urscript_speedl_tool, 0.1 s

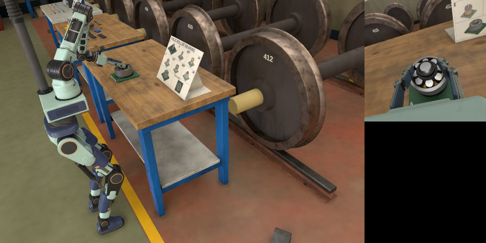R -513 783 2005, 76 49 42, 48 0 -88, 74. Base. Camera 1730, -5 55 84, 100 9 0

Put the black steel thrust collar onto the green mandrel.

speedl(in_tool([0.076, 0.000, -0.063, 0.00, 0.00, 0.00]), a=5)
rq_move(118)
set_base([0.000, 0.000, 0.00])
